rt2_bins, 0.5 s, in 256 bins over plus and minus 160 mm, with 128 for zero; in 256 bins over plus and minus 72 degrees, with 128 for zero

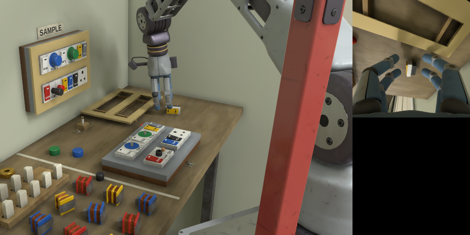R 982 -52 820, -3 -15 -99, 88 -46 4, 49, tips 18 -33 147, 18 32 147, -18 31 146, -18 -32 146. Base. Camera -35 469 1265, 80 -45 -40, -47 -88 5

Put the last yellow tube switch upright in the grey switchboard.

0 112 126 139 135 129 209 148 128 128 128 128 129 128 128 129 128 128 127 128 128 128 128
